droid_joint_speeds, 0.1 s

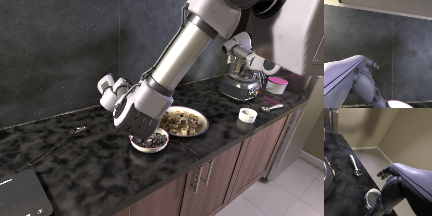R joints 40 -10 53 -36 -114 129, 557 -267 199, 9 1 -100, -62 -78 -6, 96, tips 15 -12 123, 26 105 124, 5 106 125, -16 106 122, -40 102 103. L joints -5 31 88 82 3 -12, 559 436 178, 78 -34 -53, -62 -54 -57, 71, tips 15 12 123, 26 -104 124, 5 -43 74, -11 -40 66, -27 -38 60. Torso joints 707. Base. Camera -398 456 593, 85 -22 -48, -21 -97 8

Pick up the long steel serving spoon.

[0.01, 0.00, -0.01, 0.00, 0.00, 0.00, 0.00, 0.000, 0.000, 0.000, 0.000, 0.000, 0.000, 0.000, 0.000, 0.000, 0.000, 0.000, 0.000, 0.000, 0.000, 0.000, -0.23, 0.26, -0.03, -1.09, -0.75, 1.57, 0.26, 0.000, 0.000, 0.000, 0.000, 0.000, 0.000, 0.000, 0.000, 0.000, 0.000, 0.000, 0.000, 0.000, 0.000, 0.000, 0.000, 0.000, 0.000, 0.00]
